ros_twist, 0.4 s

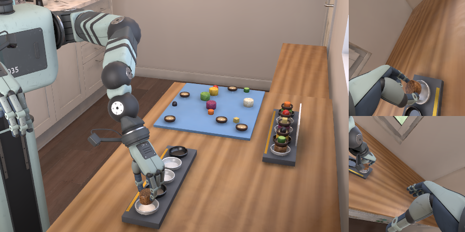R 511 -236 284, 0 0 -100, 100 0 0, 81, tips 13 -10 103, 18 89 104, 3 90 105, -11 90 102. L 645 -21 66, 0 -1 -100, -99 12 0, 17, tips 13 -18 104, 13 -59 105, 5 -37 58, -8 -35 52. Base. Camera 1221 -558 639, -61 66 -43, 74 67 0

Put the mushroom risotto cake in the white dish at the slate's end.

right_twist: {linear: {x: 0.000, y: 0.000, z: 0.000}, angular: {x: 0.00, y: 0.00, z: 0.00}}
right_gripper: {position: 0.081}
right_thumb: {thumb_x: 0.000, thumb_y: 0.000, thumb_z: 0.000}
right_index: {index_x: 0.000, index_y: 0.000, index_z: 0.000}
right_middle: {middle_x: 0.000, middle_y: 0.000, middle_z: 0.000}
right_ring: {ring_x: 0.000, ring_y: 0.000, ring_z: 0.000}
left_twist: {linear: {x: -0.007, y: 0.001, z: -0.020}, angular: {x: 0.00, y: 0.00, z: 0.00}}
left_gripper: {position: 0.002}
left_thumb: {thumb_x: 0.000, thumb_y: 0.000, thumb_z: 0.000}
left_index: {index_x: 0.000, index_y: 0.000, index_z: 0.000}
left_middle: {middle_x: 0.000, middle_y: 0.000, middle_z: 0.000}
left_ring: {ring_x: 0.000, ring_y: 0.000, ring_z: 0.000}
cmd_vel: {linear: {x: 0.000, y: 0.000}, angular: {z: 0.000}}
